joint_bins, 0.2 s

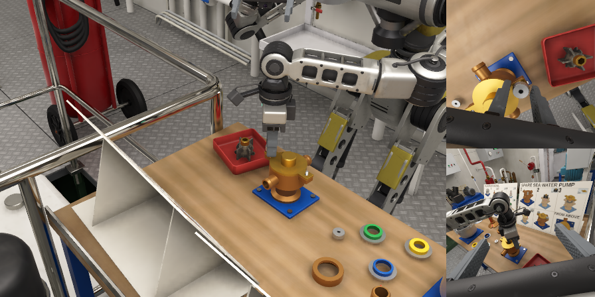R joints 40 36 -15 142 -128 78 24, 423 -97 339, 73 61 -29, 64 -77 -1, 110. L joints 80 16 -77 68 -103 95 9, 536 74 115, 0 0 -100, -67 -74 0, 33. Torso joints 392. Base. Camera 1190 721 777, -50 -63 -59, -78 63 -1

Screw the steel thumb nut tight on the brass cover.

128 128 128 128 128 128 128 255 126 127 132 128 125 131 212 77 128 128 128 128
